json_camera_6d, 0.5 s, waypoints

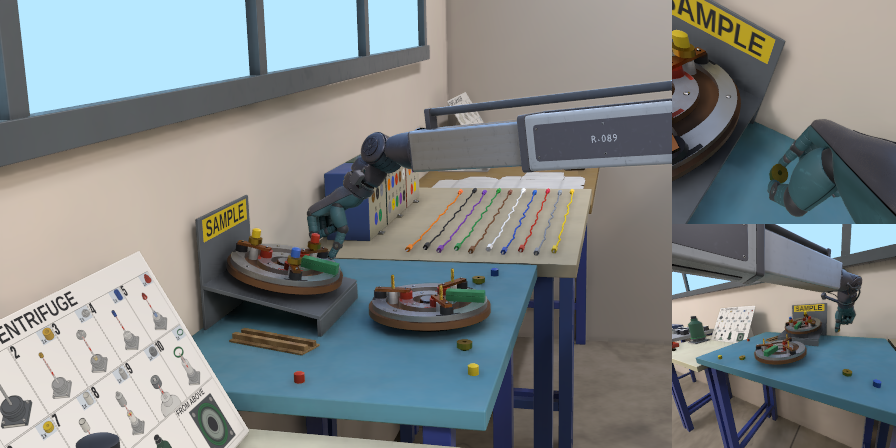R -24 54 1895, -5 100 2, -90 -6 43, 4, tips 16 29 122, 16 63 122, 7 32 71, -8 29 64, -17 31 57. Base. Camera 1369, -4 -98 -21
{"arm": {"position": [-0.024, 0.054, 1.895], "rotation": [-0.431, 0.000, -0.903, -0.901, -0.056, 0.430], "gripper": 0.004, "thumb": [0.016, 0.029, 0.122], "index": [0.016, 0.063, 0.122], "middle": [0.007, 0.032, 0.071], "ring": [-0.008, 0.029, 0.064], "little": [-0.017, 0.031, 0.057]}, "base": [0.000, 0.000, 0.000]}

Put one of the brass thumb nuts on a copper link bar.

{"arm": {"position": [-0.025, 0.054, 1.895], "rotation": [-0.437, 0.005, -0.899, -0.898, -0.059, 0.436], "gripper": 0.000, "thumb": [0.016, 0.037, 0.120], "index": [0.016, 0.057, 0.121], "middle": [0.007, 0.032, 0.070], "ring": [-0.008, 0.029, 0.063], "little": [-0.016, 0.031, 0.057]}, "base": [-0.070, 0.043, -0.002]}
